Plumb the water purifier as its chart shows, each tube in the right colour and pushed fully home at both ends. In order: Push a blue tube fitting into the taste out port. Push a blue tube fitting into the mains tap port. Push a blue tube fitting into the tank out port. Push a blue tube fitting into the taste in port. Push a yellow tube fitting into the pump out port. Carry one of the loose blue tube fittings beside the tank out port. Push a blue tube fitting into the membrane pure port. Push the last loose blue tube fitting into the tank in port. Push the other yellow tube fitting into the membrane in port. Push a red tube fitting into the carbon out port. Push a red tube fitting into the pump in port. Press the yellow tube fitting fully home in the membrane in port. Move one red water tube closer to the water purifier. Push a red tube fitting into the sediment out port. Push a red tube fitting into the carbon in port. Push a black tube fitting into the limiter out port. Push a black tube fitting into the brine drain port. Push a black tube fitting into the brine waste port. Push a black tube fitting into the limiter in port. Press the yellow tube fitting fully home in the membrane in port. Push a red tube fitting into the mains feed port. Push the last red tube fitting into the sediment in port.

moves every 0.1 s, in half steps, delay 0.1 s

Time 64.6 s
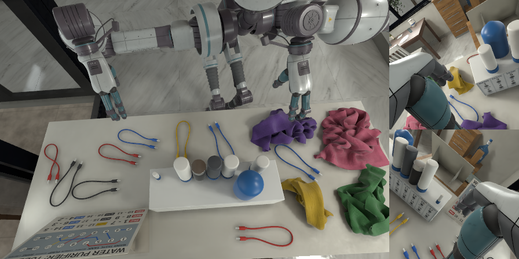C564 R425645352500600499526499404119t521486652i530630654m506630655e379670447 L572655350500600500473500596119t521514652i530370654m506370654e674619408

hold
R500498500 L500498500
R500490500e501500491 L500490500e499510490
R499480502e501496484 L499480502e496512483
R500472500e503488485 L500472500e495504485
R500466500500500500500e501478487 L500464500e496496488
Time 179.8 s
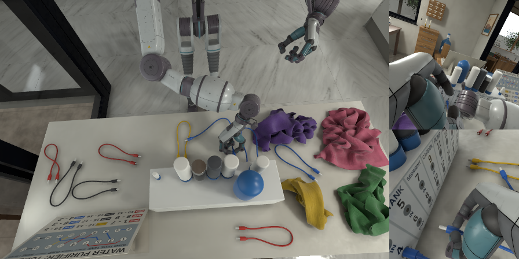C564 R533733329526582450404527494000t525544633i527571636m509557577e448672410 L578653400423556471477517596012t524464633i526419635m509445593e652653546

R500502478504498500500
R500502462507496500500e514478485
R500500455507496500500t502511495m500499501
R501502458506496499500t503513494i503487492
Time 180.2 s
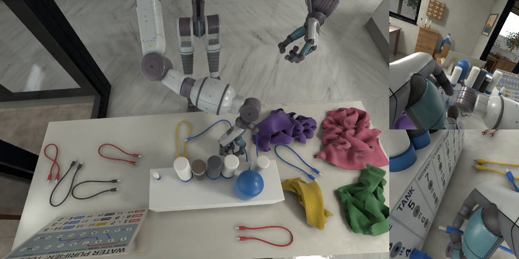C564 R534734323527584454404527493000t525544633i527571636m509556578e451669408 L578653400423556471477517596012t524464633i526419635m509445593e652653546

R501502469503498499500t503515492i503485490
R500498481502500501500t503517491i504483489
R501496487504500500500i504483490
R500496488507500500500t502513494i503487492m500501499
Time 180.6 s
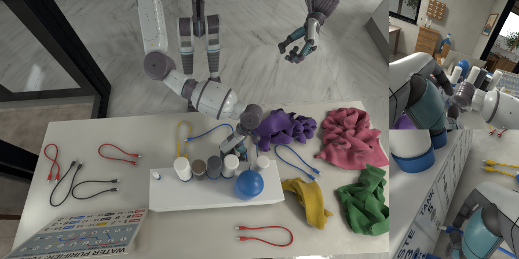C564 R534734318528586456404527493000t525544633i527571636m509556579e454667407 L578653400423556471477517596012t524464633i526419635m509445593e652653546

Rt501509496i502490494
R500500496503500499500t502511495i503489494
Rt502513494i503487492
Rt502511495i502488493
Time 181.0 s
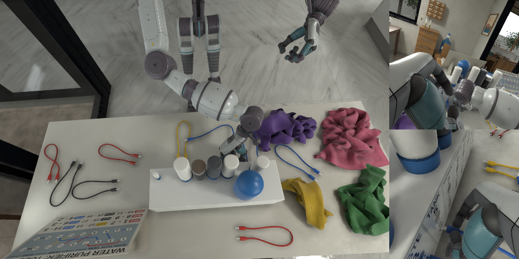C564 R534734317528587459404528494000t525544633i529572636m509557578e455666406 L578653400423556471477517596012t524464633i526419635m509445593e652653546

Rt502513494i501486492
Rt503515493i502484491m500499501
Rt503517491i503483489
Rt503519490i503481488
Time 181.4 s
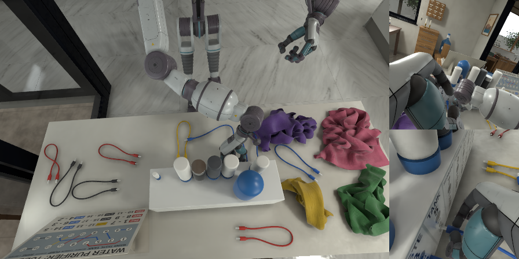C564 R533734317528587459404528494000t525544633i530572636m509556578e455666406 L578653400423556471477517596012t524464633i526419635m509445593e652653546

Rt503521488i501478485
Ri501478485
hold
Rt505521488
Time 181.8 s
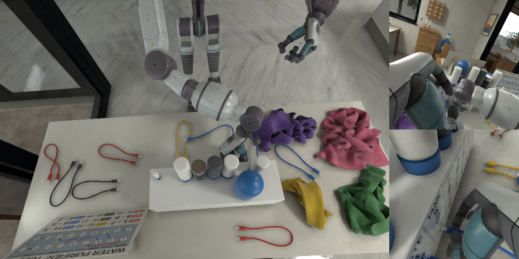C564 R534733317528587459404528494000t524544633i527571636m509556579e455666406 L578653400423556471477517596012t524464633i526419635m509445593e652653546

Rt504518490i503482488m500500499
R501500498497500501500t504514493i503485491m500501499
R501500491488506500500t504515493
R503498485477510499500t504517491i502482489
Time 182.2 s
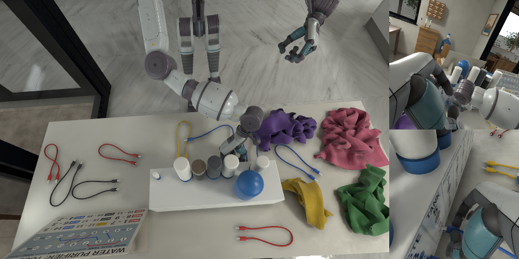C564 R534734317527586457404528494000t525544633i529572636m509556578e455666406 L578653400423556471477517596012t524464633i526419635m509445593e652653546

R501498479481514500500t504519490i503480488m500500501
R501500479491518499500t505521488i504479486e530490498
R499498476497520501500e537480491
R496498473499518502500t504521488e535476489
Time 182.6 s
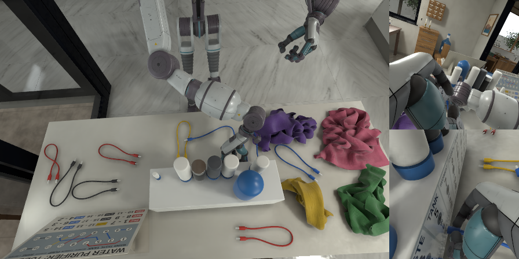C564 R534733314521581445404528503000t523544633i527572636m509556578e460666407 L578653400423556471477517596012t524464633i526419635m509445593e652653546

R495502475500514500500e528476490
R492502478500508500500e518478490
R491506480
R491508480
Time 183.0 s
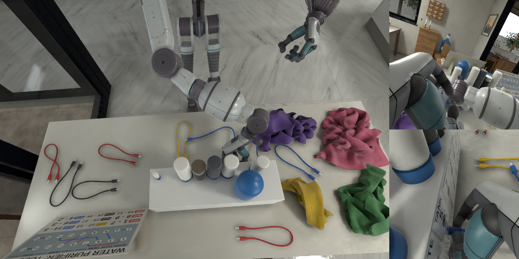C564 R534733313518581444404528509000t520545632i527572636m509556578e463663405 L578653401423556471477517596012t524464633i526419635m509445593e652653546

R491506480
R491504480
hold
R491504480500502500500
hold
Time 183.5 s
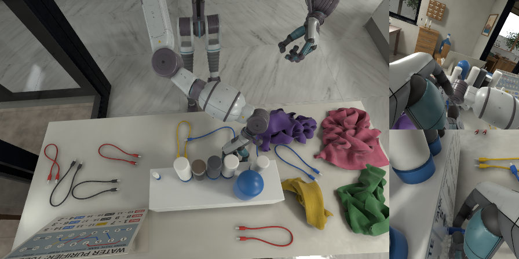C564 R534733312518581444404528509000t520545632i527572636m509556578e463663405 L578653400423556471477517596012t524464633i526419635m509445593e652653546

hold
R495502490t503511495i502488494 L486514489
R499500497501500498500t501500500i500499500 L471526479503500499500
Rt500499500i500501500 L456540472504500498500
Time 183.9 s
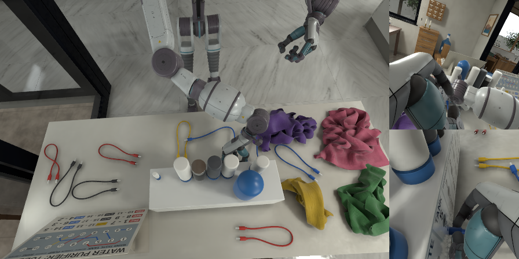C564 R534733313518580443404528510000t520545632i527572636m509556578e463663405 L577654400423556471477517596012t524464633i526419635m509445593e652653546

R498500499502498501500 L447548468504500498500
R495492504498494506500t500499500i500501500 L441556467504500498500e491542440
R494482510496490509500t501499500i500502500 L436558463505500496500e476568434
R490468527494484510500t500495500i499505500m500500501 L432560461505500496500
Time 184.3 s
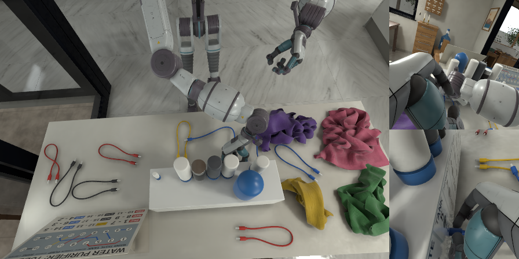C564 R534732313518581444404526507002t520543632i527573636m509556578e460663405 L565666392423559474478514596012t524464633i526419635m509445593e651661531

R484456544491476513500t502493500i499508499m500499506 L431560460505498496500
R468458558490472512500t502494501i499506499m500500507 L431560463505498496500
R458460558488472511500t503497501m500500507e399518509 L450540475
R469476537493482507500m500500507e433516512 L479516489
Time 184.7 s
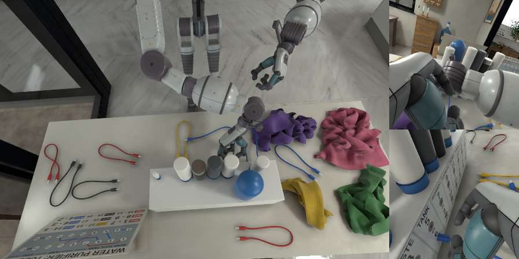C564 R529723323521578441402517488012t522536633i526581635m509556585e442665405 L550679384425561476478511597012t524464633i526419635m509445593e641678520

R489490514m500499506e477508506
Rt501500500m500499505
R503504499 L504502500
hold
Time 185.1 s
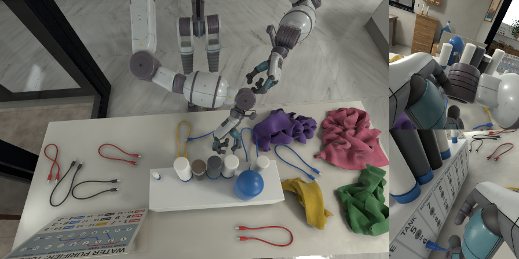C564 R527721326522578441403515482012t524536633i526581635m509555592e439666406 L549680384425561475478511597012t524464633i526419635m509445593e640678520

hold
R497496498 L497498501
L497498501
R501498498500498500500
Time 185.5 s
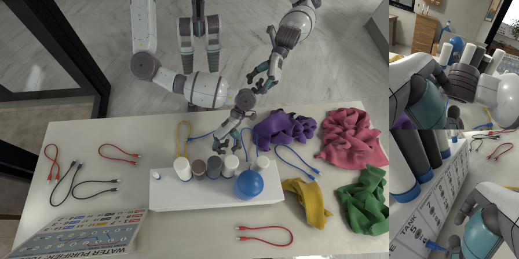C564 R526721326522578441403515483012t524536633i526581635m509555593e439666406 L549680384425562475478511597012t524464633i526419635m509445593e640679520

hold
R498500499
hold
R490498505500498500500
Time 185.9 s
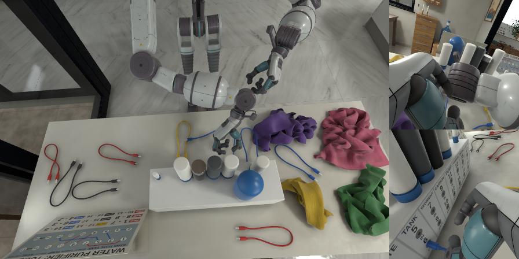C564 R526721326523578441403515482012t524536633i526581635m509555593e439666406 L549679384425561475478511597012t524464633i526419635m509445593e640679519

R474496512497494501500
R452494519494488501500e433522523
R435490527493482503500e408540543
R419488534492478502500e392550561
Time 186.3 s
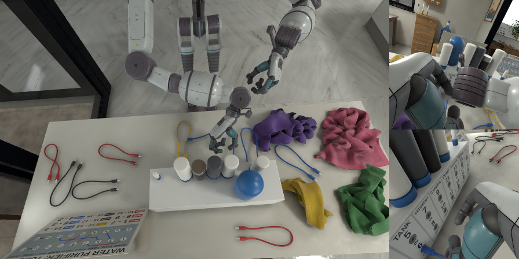C564 R519720329526577441404513475012t524536633i526581635m509555593e426670410 L549679384425561475478511597012t524464633i526419635m509445593e640679520

R408486536489476502500e378538564
R404484538489474502500e366508557
R404486538490474501500e363482550
R404484538490474501500e363468550
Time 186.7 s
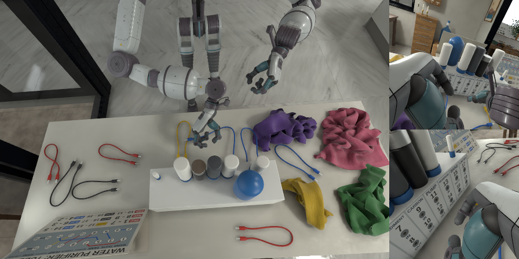C564 R501716336535573441410509458012t524536633i526581635m509555593e398672422 L549679384425561475478511597012t524464633i526419635m509445593e640679520

R406488539490474501500e366460557
R404486538488474500500e369452563
R405484537489474498500e372444570
R406488539489472498500e376440578
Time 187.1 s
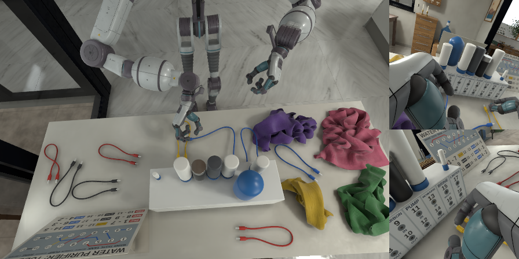C564 R483713344544569443418505443012t524536633i526581635m509555593e377666431 L549679384425561475478512597012t524464633i526419635m509445593e640679520

R406484539489472498500e384432585
R404484538489472498500e391424589 L500498500
R404484538491472496500e401420591
R404488538491472496500e412418593
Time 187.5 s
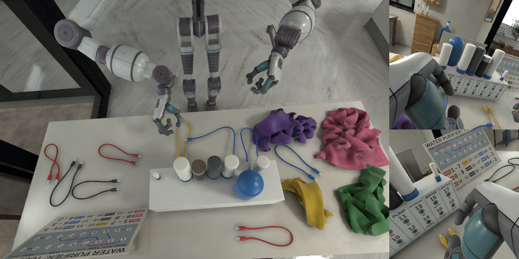C564 R461709353556564448433499426012t524536633i526581635m509555593e348648453 L549679384425561475478511597012t524464633i526419635m509445593e640679520

R405484537491472496500e421416594
R404484535490474494500e433416593
R402486537490474494500
R421486527492478495500
